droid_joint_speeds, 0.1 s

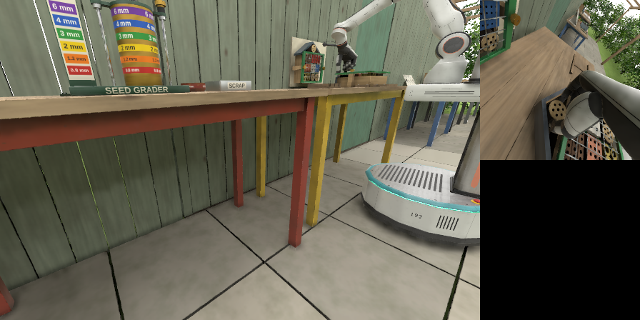R joints -5 22 95 -63 92 91, 611 -89 887, 1 1 -100, -19 -98 -1, 31, tips 21 31 177, 21 106 178, 9 62 105, -14 57 94, -30 55 85. Torso joints 398. Base. Camera 29 1580 807, 67 -67 -33, -71 -70 -2

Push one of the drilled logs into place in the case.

[0.00, 0.00, 0.00, 0.00, 0.00, 0.00, 0.89, 0.010, 0.112, -0.040, 0.011, -0.113, -0.041, 0.000, 0.000, 0.000, 0.000, 0.000, 0.000, 0.000, 0.000, -0.010, 0.000, 0.000, 0.000, 0.00]
